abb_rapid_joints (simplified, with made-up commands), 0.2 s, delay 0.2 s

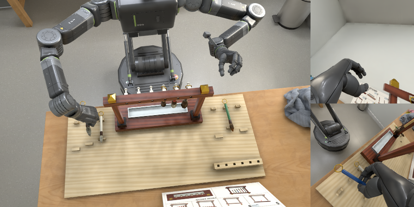R joints 123 41 -109 60 121 -91 -84, 605 -331 93, 7 -36 -93, -18 91 -37, 7, tips 15 38 123, 22 60 123, 4 61 122, -10 40 66, -21 39 60. L joints 53 75 -43 135 139 59 -26, 542 276 272, 90 -43 7, -26 -66 -71, 21, tips 15 -28 125, 23 -65 126, 6 -65 125, -10 -40 66, -22 -39 60. Torso joints 133. Base. Camera 1009 -52 1090, -41 3 -91, 11 99 -2
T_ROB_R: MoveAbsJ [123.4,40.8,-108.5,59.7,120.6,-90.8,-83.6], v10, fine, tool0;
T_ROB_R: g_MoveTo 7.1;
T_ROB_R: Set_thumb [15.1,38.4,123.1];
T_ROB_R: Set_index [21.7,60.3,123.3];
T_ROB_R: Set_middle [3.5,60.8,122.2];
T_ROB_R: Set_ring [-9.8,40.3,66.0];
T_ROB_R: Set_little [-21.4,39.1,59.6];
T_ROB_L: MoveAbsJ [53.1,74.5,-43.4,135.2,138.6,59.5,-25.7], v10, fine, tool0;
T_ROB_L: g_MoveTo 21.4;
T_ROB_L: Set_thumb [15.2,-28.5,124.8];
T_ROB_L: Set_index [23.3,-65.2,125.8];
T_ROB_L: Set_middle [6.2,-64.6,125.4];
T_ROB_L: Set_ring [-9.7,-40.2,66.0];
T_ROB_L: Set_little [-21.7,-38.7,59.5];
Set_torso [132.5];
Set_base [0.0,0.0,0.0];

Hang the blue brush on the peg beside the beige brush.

T_ROB_R: MoveAbsJ [135.2,40.5,-111.7,84.9,111.4,-96.6,-83.6], v600, fine, tool0;
T_ROB_R: g_MoveTo 0.0;
T_ROB_R: Set_thumb [16.1,50.0,119.1];
T_ROB_R: Set_index [21.3,54.9,121.5];
T_ROB_R: Set_middle [4.5,56.6,120.6];
T_ROB_R: Set_ring [-9.8,40.3,65.9];
T_ROB_R: Set_little [-21.0,38.3,59.7];
T_ROB_L: MoveAbsJ [53.3,74.5,-43.3,135.3,139.0,59.5,-25.9], v10, fine, tool0;
T_ROB_L: g_MoveTo 21.0;
T_ROB_L: Set_thumb [15.1,-28.6,124.8];
T_ROB_L: Set_index [23.3,-65.1,125.8];
T_ROB_L: Set_middle [6.2,-64.5,125.5];
T_ROB_L: Set_ring [-9.7,-40.3,65.1];
T_ROB_L: Set_little [-21.4,-39.2,59.4];
Set_base [0.1,0.2,0.0];
